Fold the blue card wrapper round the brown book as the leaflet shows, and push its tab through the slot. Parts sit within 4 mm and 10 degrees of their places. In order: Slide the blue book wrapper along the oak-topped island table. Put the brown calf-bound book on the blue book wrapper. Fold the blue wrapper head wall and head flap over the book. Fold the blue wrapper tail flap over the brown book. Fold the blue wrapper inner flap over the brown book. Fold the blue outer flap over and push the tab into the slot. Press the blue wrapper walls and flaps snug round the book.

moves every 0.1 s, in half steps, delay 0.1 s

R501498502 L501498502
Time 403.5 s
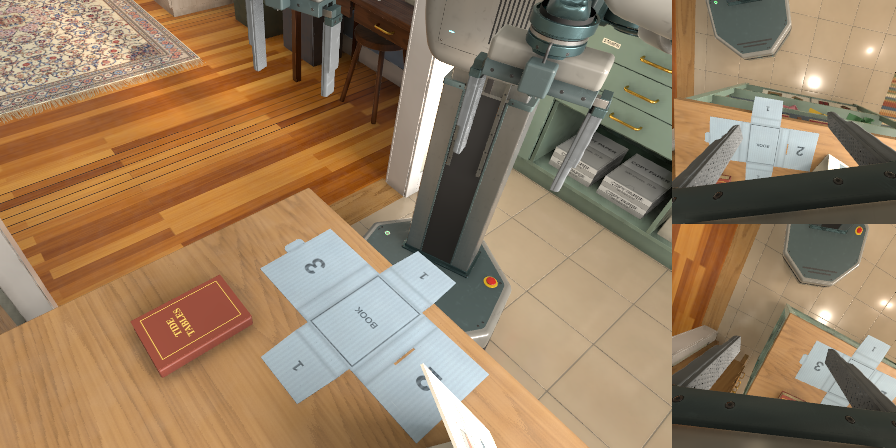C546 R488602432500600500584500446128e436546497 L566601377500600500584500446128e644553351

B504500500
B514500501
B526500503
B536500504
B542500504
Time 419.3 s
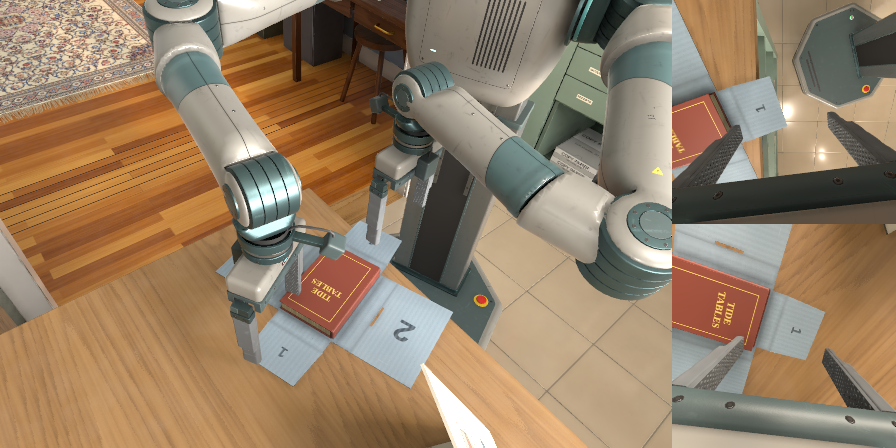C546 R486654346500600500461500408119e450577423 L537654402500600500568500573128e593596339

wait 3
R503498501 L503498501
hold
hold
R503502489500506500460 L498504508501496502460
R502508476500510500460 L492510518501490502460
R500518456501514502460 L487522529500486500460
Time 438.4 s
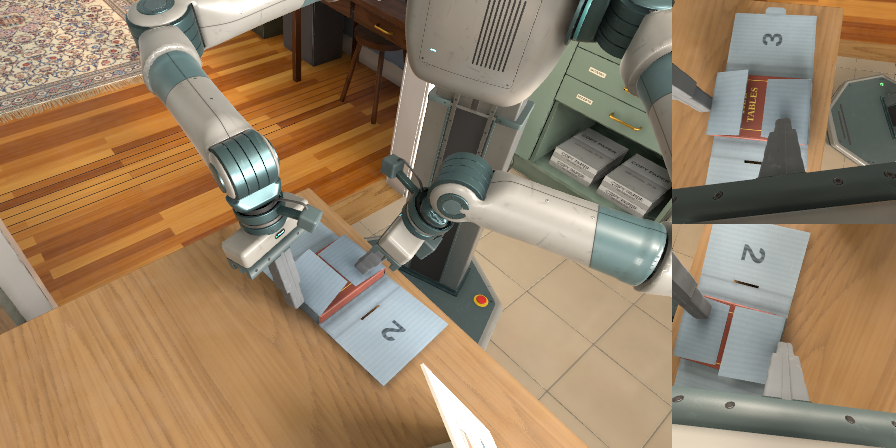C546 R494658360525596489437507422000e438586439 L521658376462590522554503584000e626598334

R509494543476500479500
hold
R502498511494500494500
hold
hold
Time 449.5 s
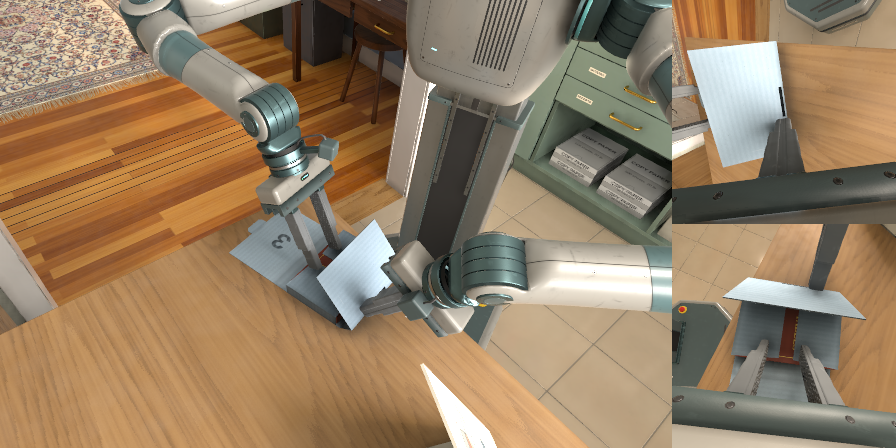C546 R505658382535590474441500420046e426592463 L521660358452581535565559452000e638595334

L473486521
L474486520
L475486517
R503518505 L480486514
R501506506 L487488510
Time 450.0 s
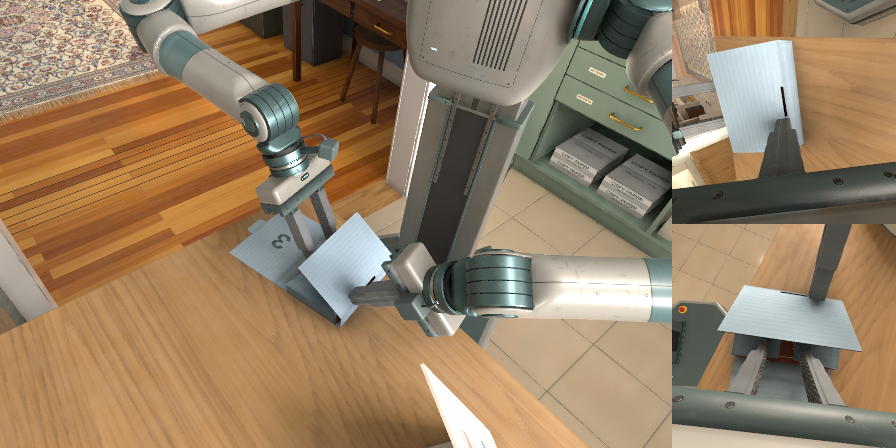C546 R505658382535590474441500420046e426592463 L516657361444571542557570458000e639600335

R496494509501500502500
R483488519 L496500505
R470486529501498502500 L498504504
R464486530500484504500 L499506505
R466490529501468509500 L499510505
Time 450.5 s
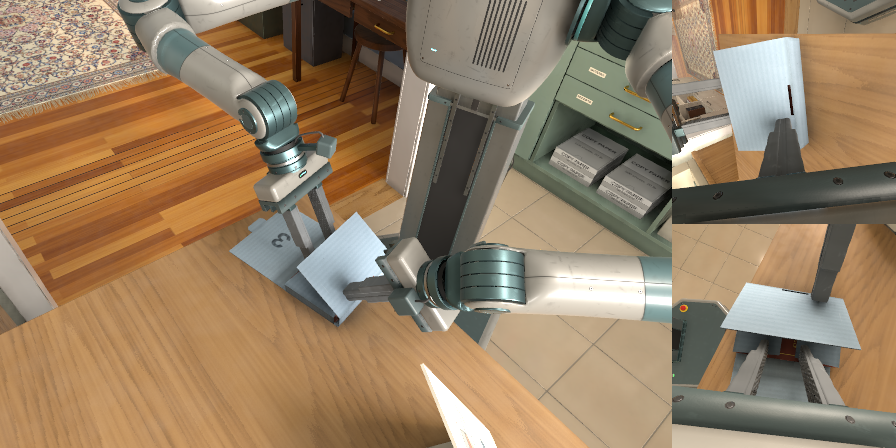C546 R503657384534591475441500420047e425591465 L515656362443571542557571458000e638600335

R468494528501456513500e494472501 L500518504
R464496530500450516500 L500528504
R460498535501448518500 L502526503500500500500
R457496537501446518500
R452498537501446518500
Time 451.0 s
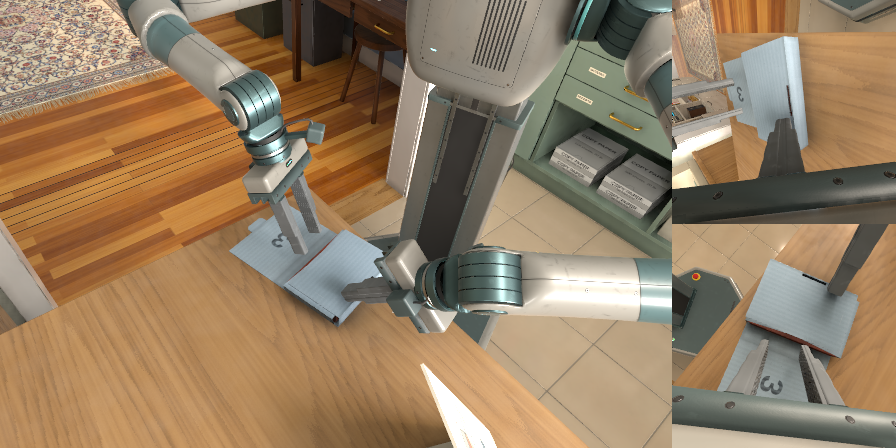C546 R496656389532593483463496407047e423586468 L514657363443570542556571458000e637601336

R451498535501446518500
R451500535501446518500
R449500536501446518500
R449502536501446518500
R448502535501446518500
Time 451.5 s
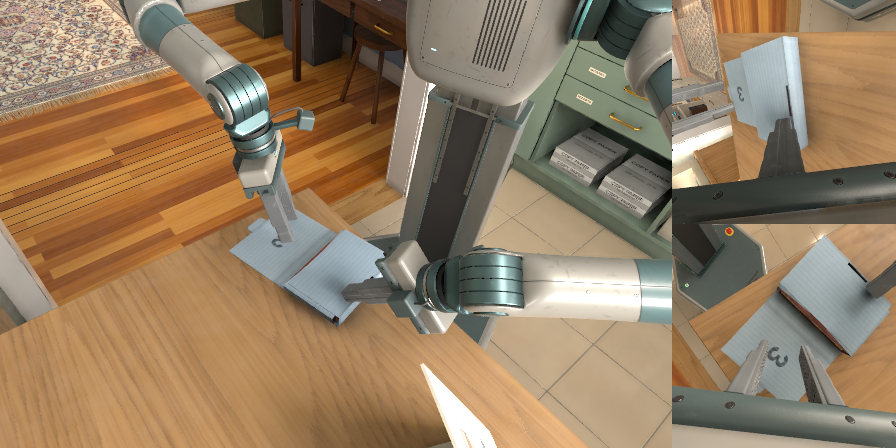C546 R487656396525597494498494400047e422583470 L514657363442570542556572458000e638602336

R448504535503446517500e495480507
R448504535501446518500
R447506533501446518500
R449510532501448518500
R449514532501448518500
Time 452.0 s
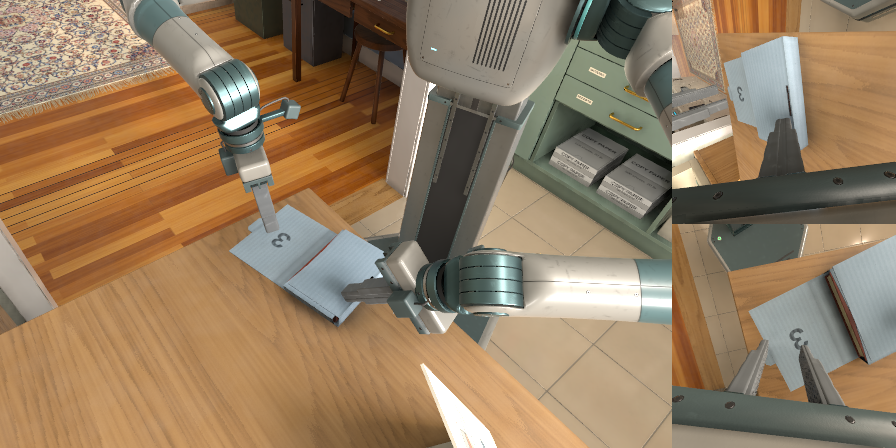C546 R478657403515599502534496406047e421579472 L514657363442570542556572458000e638602336

R451516531501448518500
R455518526501446518500
R464522521501446518500
R473520513501446518500
R482520508500450516500
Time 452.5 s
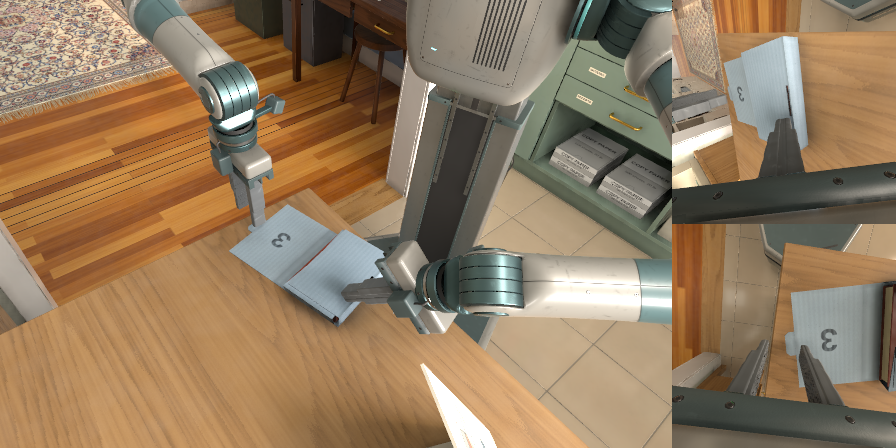C546 R468660409502600505564503424047e421579475 L514657363442570542556572458000e638602336

R490514503500462512500
hold
hold
hold
hold
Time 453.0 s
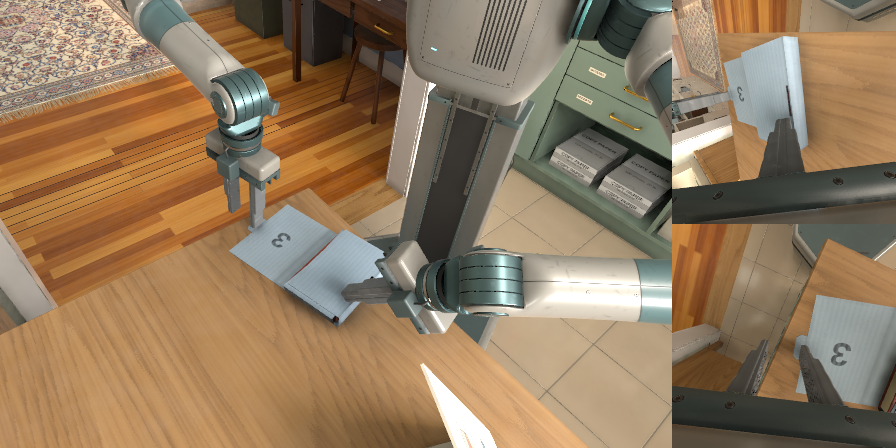C546 R466663409494600505580508441047e421579473 L514657363442570542556572458000e638602336

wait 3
R500500500
hold
hold
R500500500501500502460
R500500500501500502460
R500498500500500500464
R500498500500500500500
R503502501501502502500
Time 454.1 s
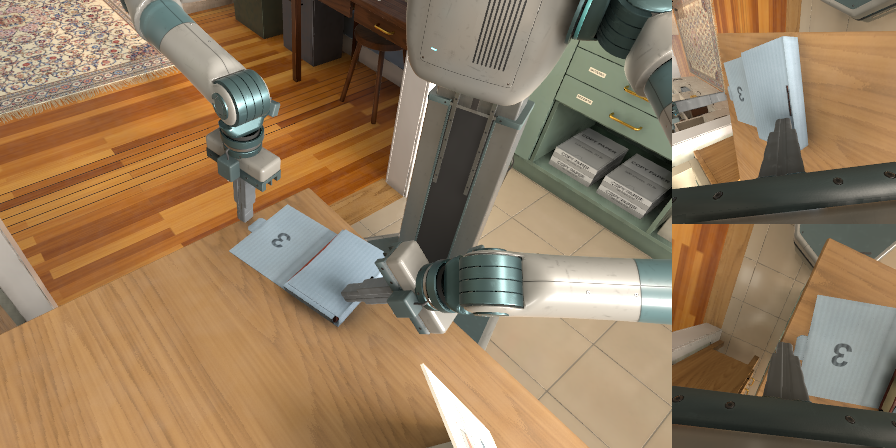C546 R466663409493600505580509441000e421579473 L514657363442570542556572458000e638602336

R505510504506502506500e506502478
R507516505507504508500e507504473
R508518502e509504472
R511514498
R511508496
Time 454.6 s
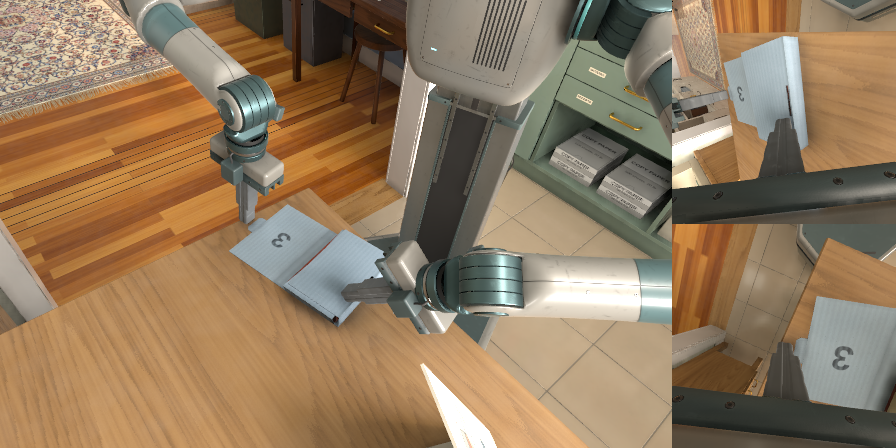C546 R467665410490599508579512440000e422579470 L514657363442570542556572458000e638602336

R512502493
R512496493
R510492494498500497500
R509486495496500493500
R510482494491500489500
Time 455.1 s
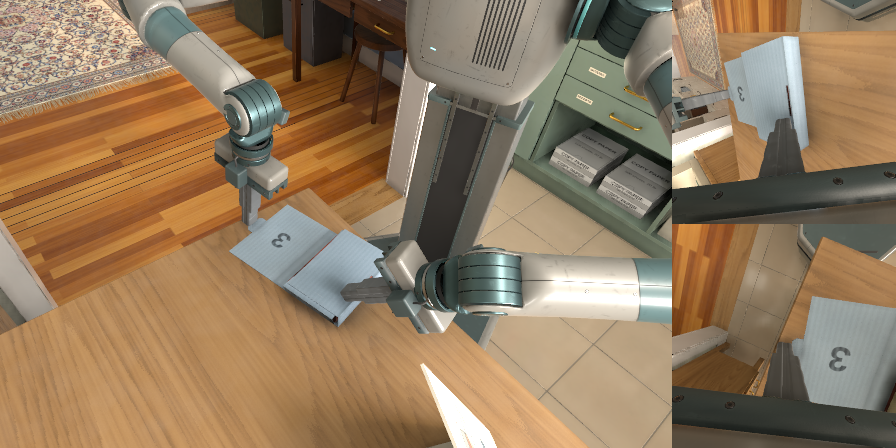C546 R468665409489599508578514439000e423579468 L514657363442570542556572458000e638602336

R514484492488498484500
R515488489488500484500
R520494486489500485500
R525504483
R525514483
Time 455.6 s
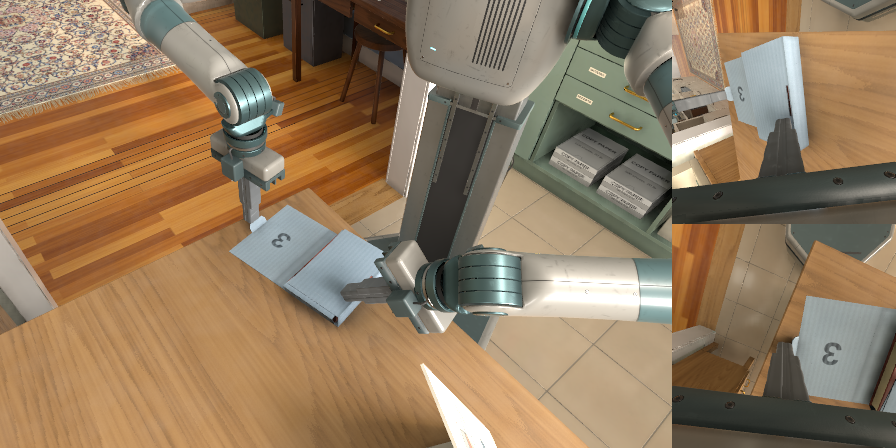C546 R469662408497600502579504439000e421579473 L514657363442570542556572458000e638602336

R521518485 L504514500
R513518490 L504508500
R507510496 L504504500
R500492500 L505504497
R492484502 L505506497
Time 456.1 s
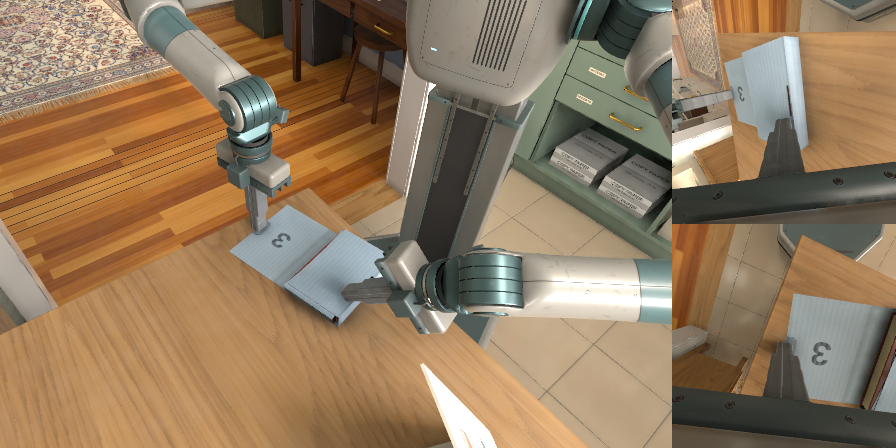C546 R473665406499600501579501439000e422581471 L514657363442570542556572458000e638602336

R479480503 L505508497
R464486493501500502500 L503512498
R452496473504500507500 L503520501
R455504462505500509500 L503522501
R469506467 L503522501
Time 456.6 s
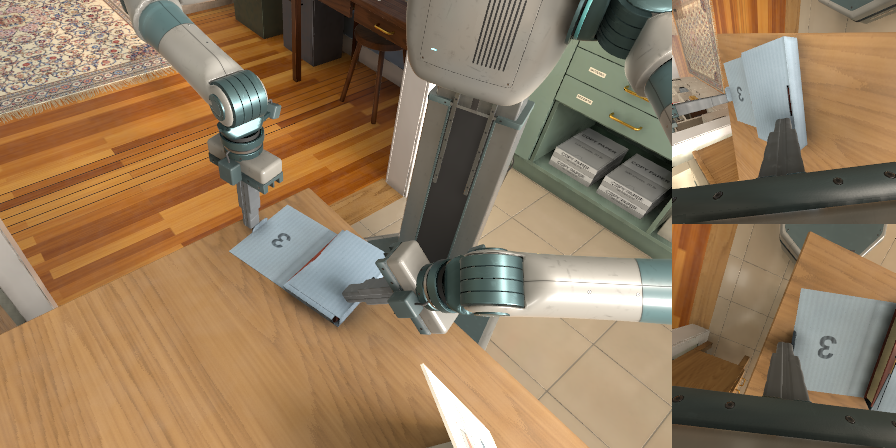C546 R468663405499600501579502439000e421580472 L515657362443570542556571458000e638601336

hold
hold
R497500499501500502500
hold
hold
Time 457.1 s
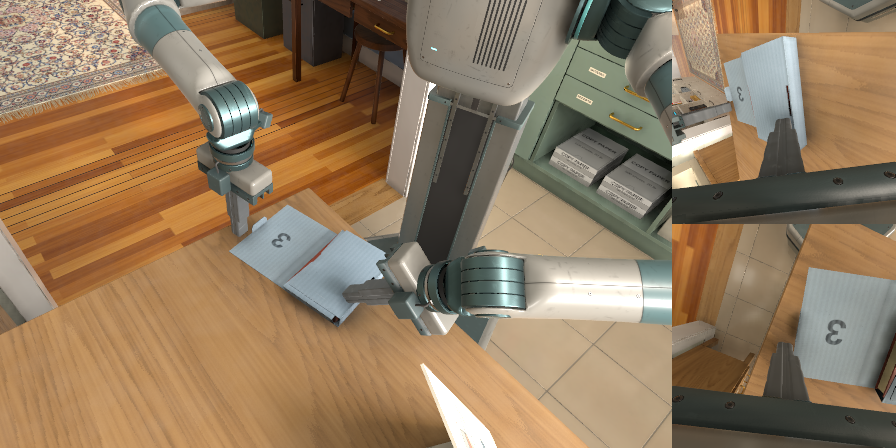C546 R465663401496600503579505439000e422580469 L515657362442570542556572458000e638602336

hold
R502504499
R503510498
R503514498499500498500
R506514499
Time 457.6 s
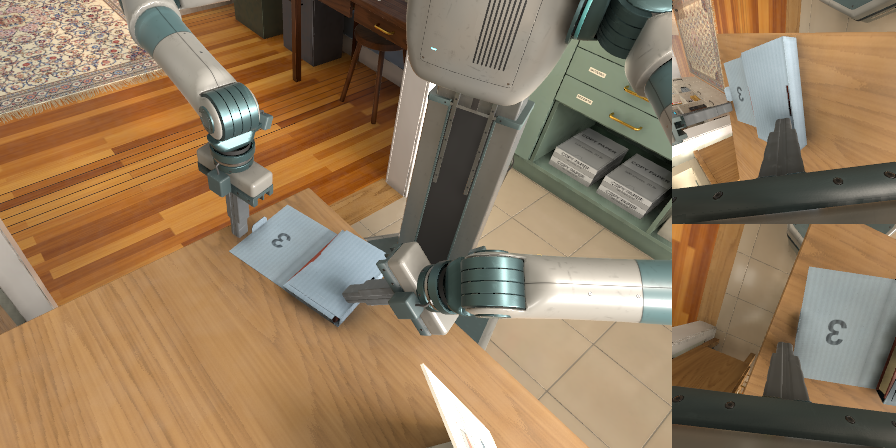C546 R465664401495600504579506439000e423580468 L515657362442570542556572458000e638602336

R507510496
R510504494
R510498494499500498500
R510494494497500495500
R507486496490500487500
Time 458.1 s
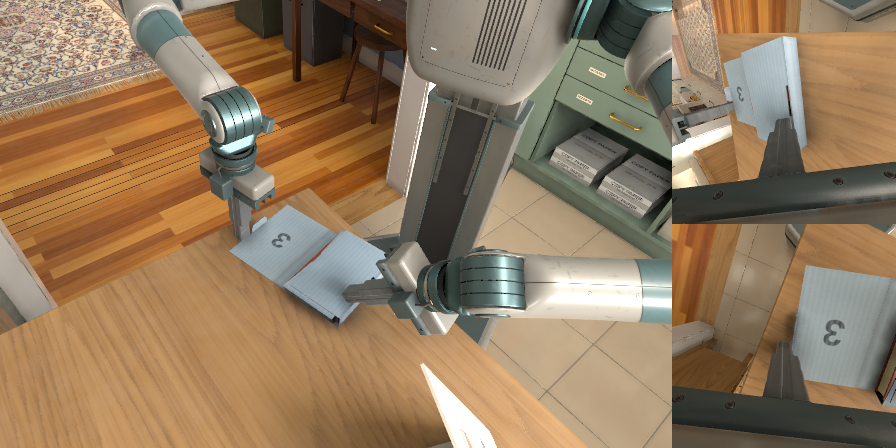C546 R466665400496600503579505439000e423581467 L514657362442570542556572458000e638602336

R507478496482500478500e485494553
R509468495476500470500
R510460494472500463500
R513452490471500462500
R520446486473500465500
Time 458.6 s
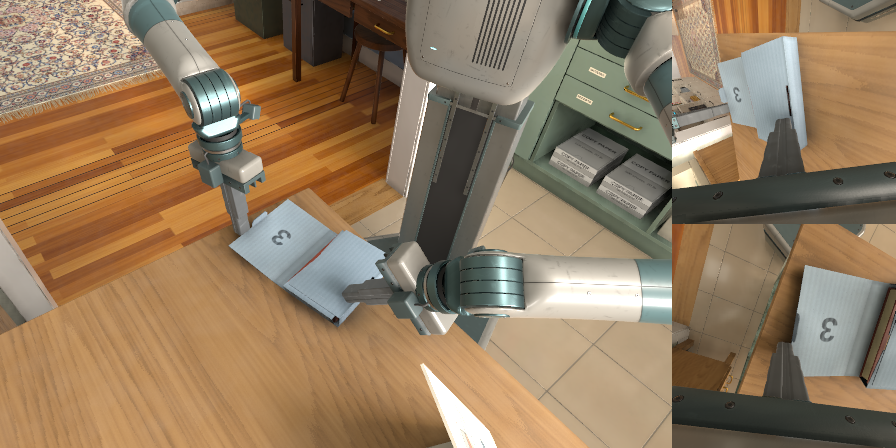C546 R466661400511599491578486439000e420580477 L514657362442570542556572458000e638602336

R529438478480500474500
R542432469
R560432456
R577436441
R593452429e518482404
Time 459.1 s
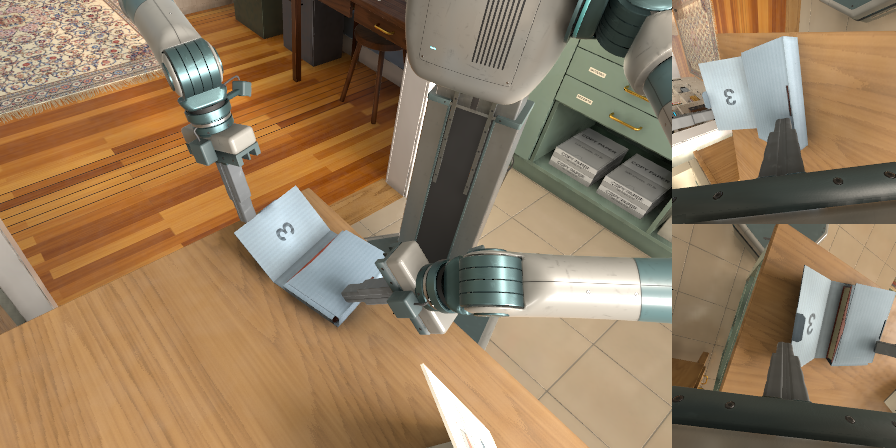C546 R470650396524595482575470441000e419578485 L514657362442570542556572458000e638602336

R598474429
R578518443
R549560465 L504520500
R523604484
R512622493
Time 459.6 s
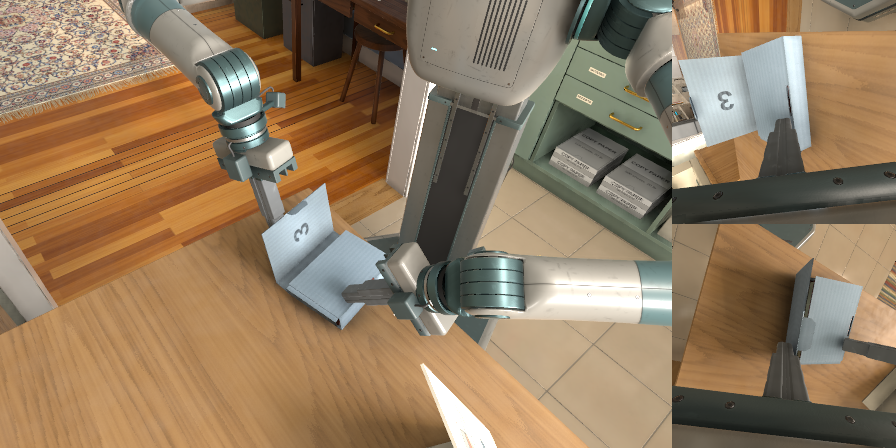C546 R486649384524595482575470442000e422578468 L514657362442569543556572459000e638602336

R500500500500500500510 L500500500500500500500
R502506499502500499505
hold
R502498499500500500500
R501498502
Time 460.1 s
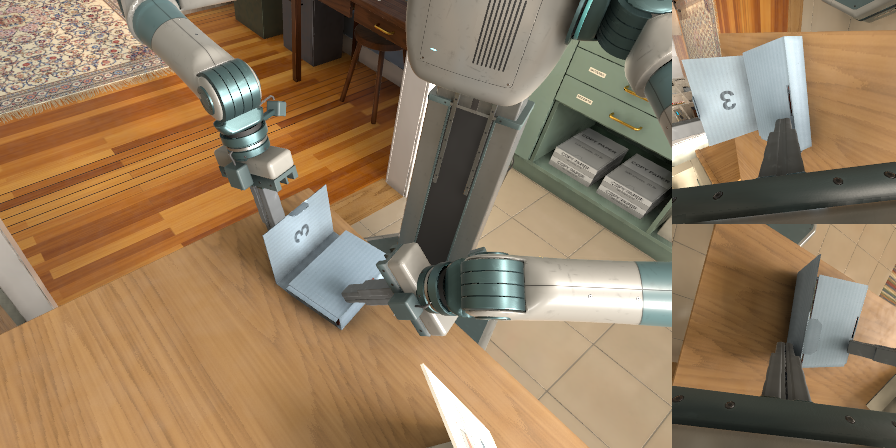C546 R486651384525595482575470441000e423580467 L514657362442569543555573459000e638602336

L501502502
hold
hold
R503510501 L503502501
R505526501498500501500 L505500497
R511542498 L509500495
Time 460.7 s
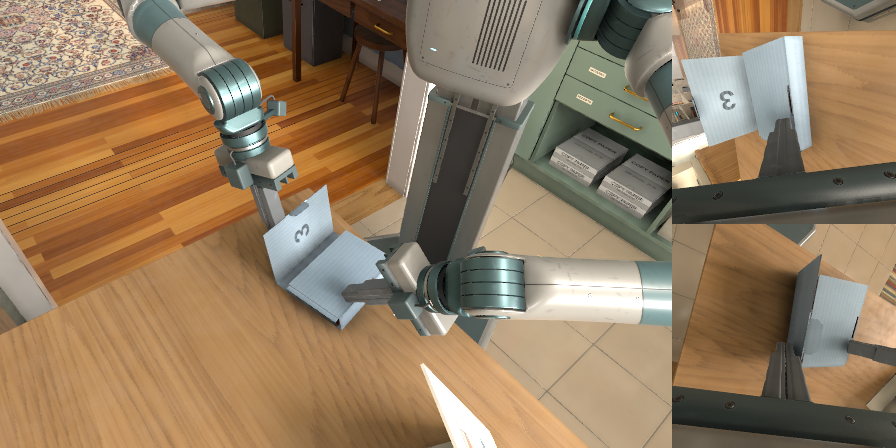C546 R486651384524595482575470441000e423580467 L514657362442569543555572459000e638602336

R513552495 L512500493
R514552492498500501500 L510502494
R512548493 L509506495
R510536494 L505512497
R510524497 L503518498
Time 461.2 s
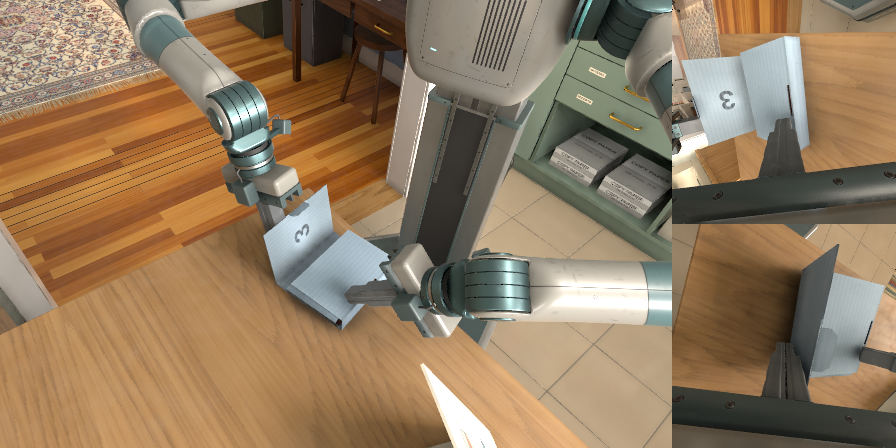C546 R487660383524595481575469442000e424585466 L515657361442569543555572459000e639602336

R508508498 L502518499
R510494494
R517482490
R525472483
R532468479
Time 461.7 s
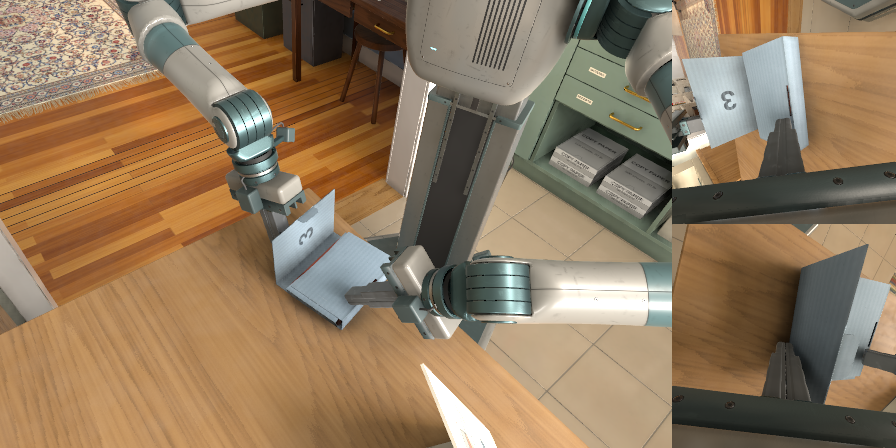C546 R489662382524595481575470442000e425586464 L515657361441568543555573459000e640603336

R536466474
R538470473
R534476475
R529484478
R523494484
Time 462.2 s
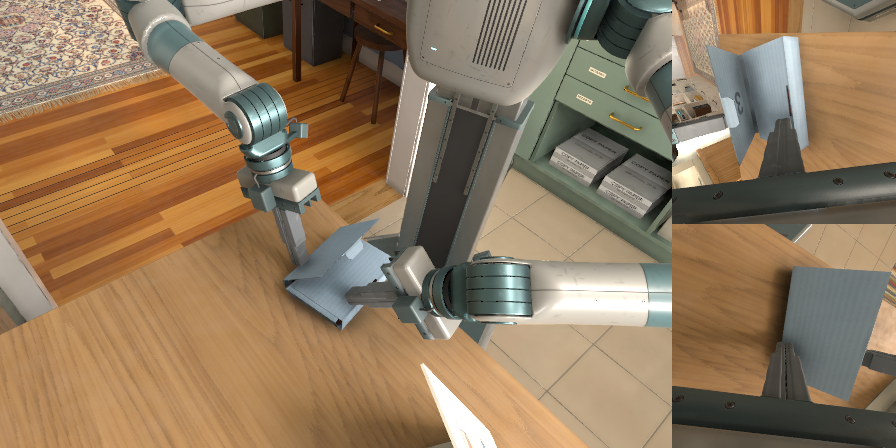C546 R495656378524595481575470442000e427584457 L515657361441568543554573459000e640603336

R516500488
R511504491501500502500
R506504494
hold
hold
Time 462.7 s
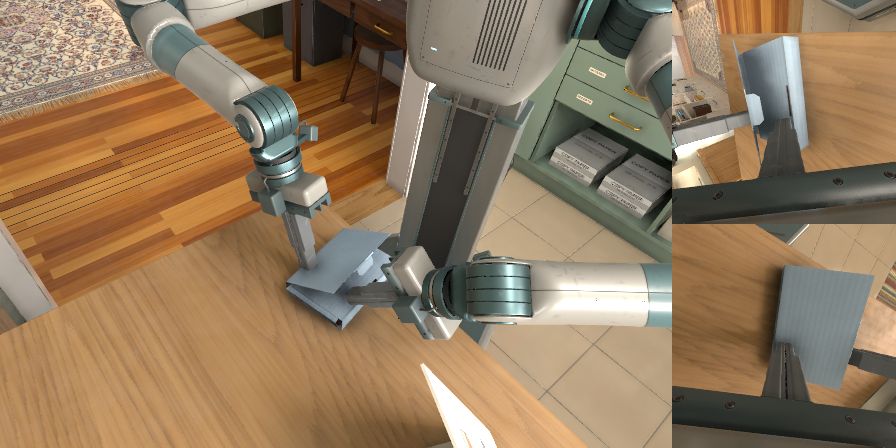C546 R498656375523595481576470442000e429584453 L515657361441568543554573459000e640603336

R502500499
hold
hold
hold
R500504500500498500540 L504510500
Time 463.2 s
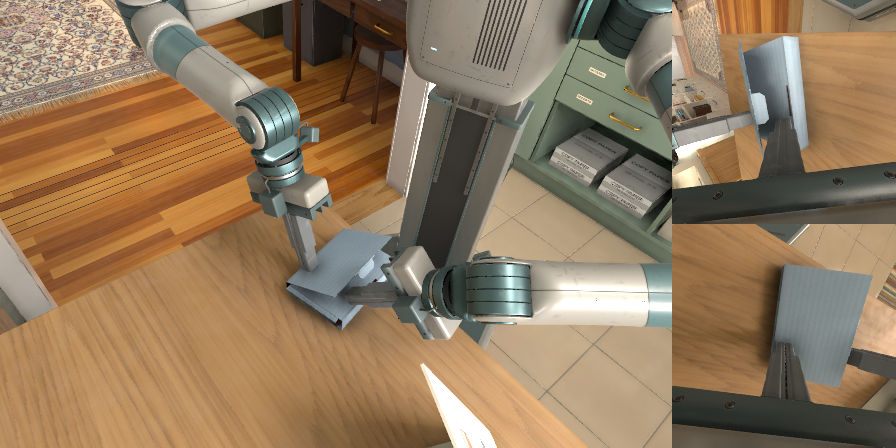C546 R498656375523596481576470442000e429584453 L515657361441568543554573459000e640603336

R498506501499498498540 L504504500
R498508501501498497535 L505500497
R501504502 L505498497
R503502501499500498500 L506494499
R504500500 L508488498
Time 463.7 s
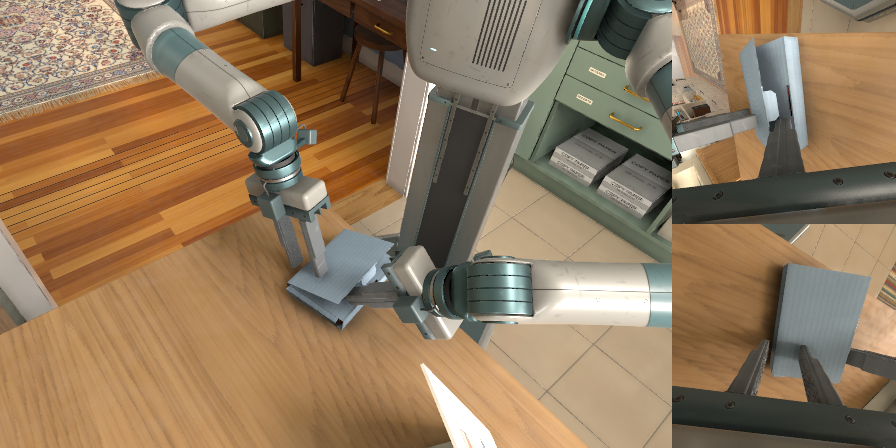C546 R498657375524595482576470442045e429585453 L516657361442569543555573459000e640602336

L514486492496502498500
R504500500 L522486487494504494500
R504502500 L533492481487504482500
R504504500 L537500476479502473500
R506504499 L530518480473500462500
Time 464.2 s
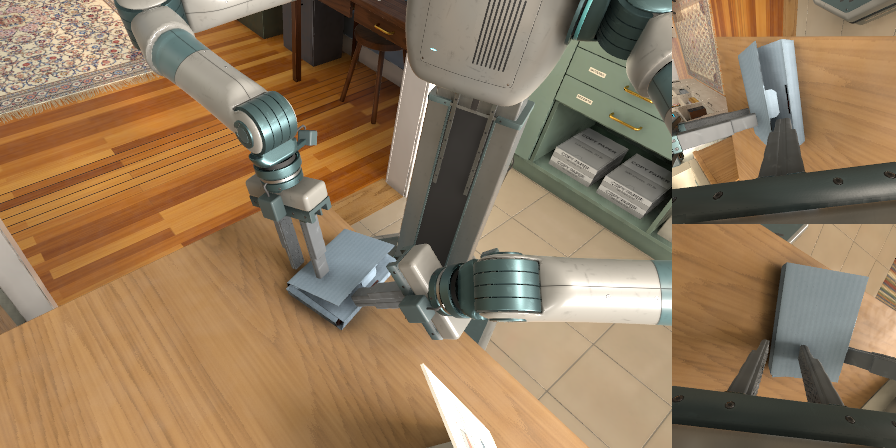C546 R499657374525595481576469442045e429585453 L519655359444572542557570456000e641600336

R508502498 L519534489470500460500
R509500495e506496487 L504534500469500458500e413448481
R509498495 L496524505470500460500
R509498495 L492510507476500470500
R508498498 L494502506484500481500
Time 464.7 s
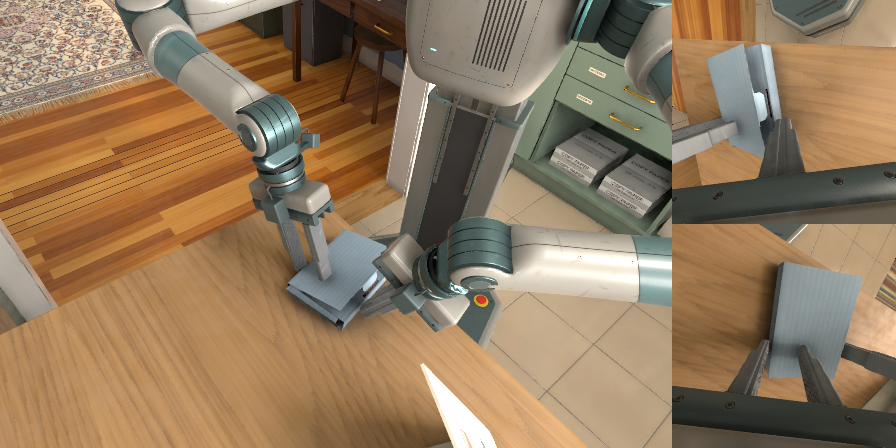C546 R500658373525595481576469442045e430585452 L522660357464589528571545446000e630590332

R506498499
hold
hold
hold
hold
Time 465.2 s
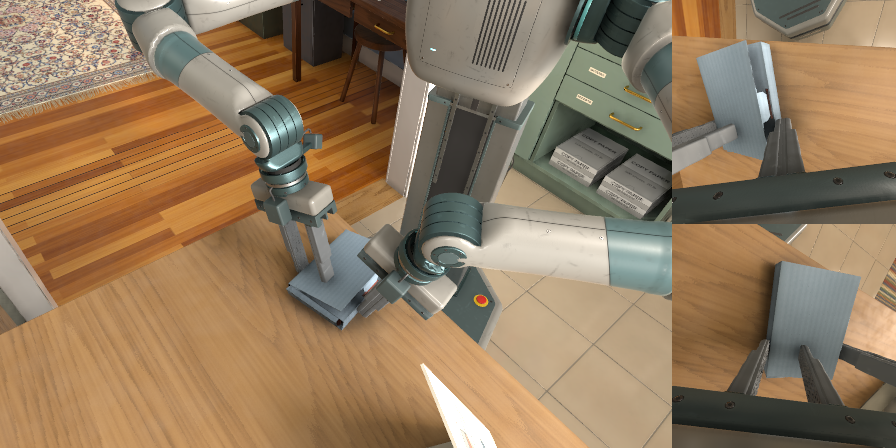C546 R501658373524595481576469442046e430585451 L521660357472594521574535443000e624586332

hold
hold
L501498502
R504498502
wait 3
R499500503
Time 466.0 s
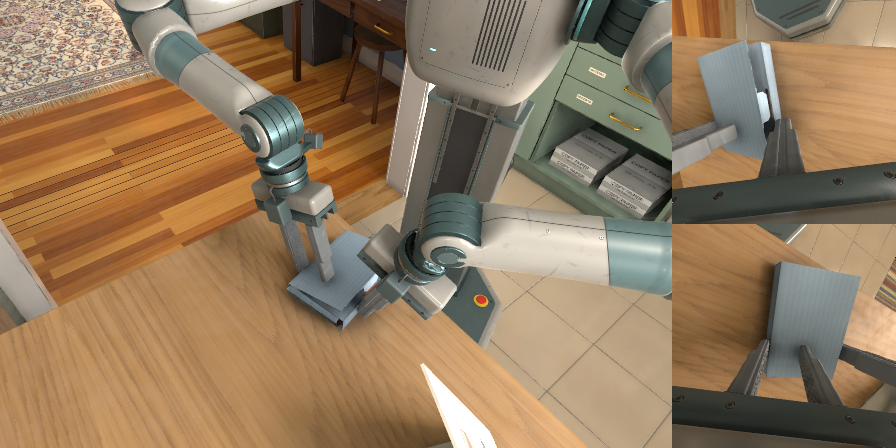C546 R501658373524595481576469442046e430585451 L521660357472594521574535443000e624586332

hold
R498502504
R499504503
R499506503 L501498502
R503506501
hold
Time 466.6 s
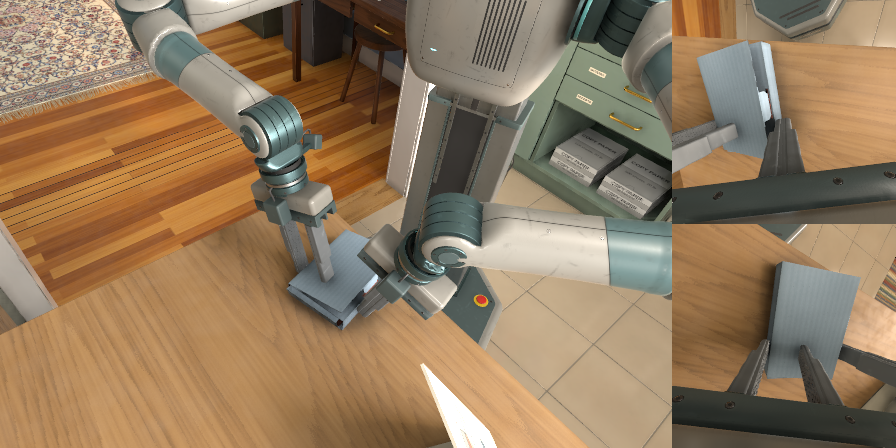C546 R500658373525595481576469442045e430585451 L521660357472594521574535443000e624586332

R504504500
hold
R503504501
R503508501
R503510501
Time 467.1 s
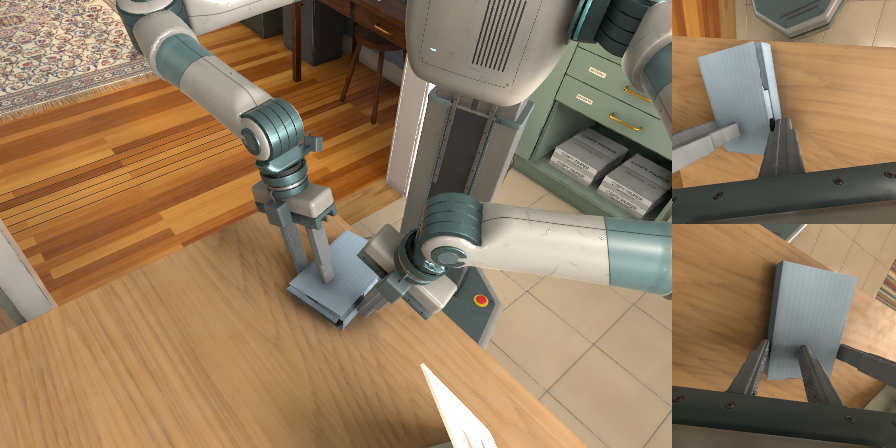C546 R501659373524595481576469442046e431586451 L521660357472594521574535443000e624586332

R503512501
R503512501
hold
R501510502
hold
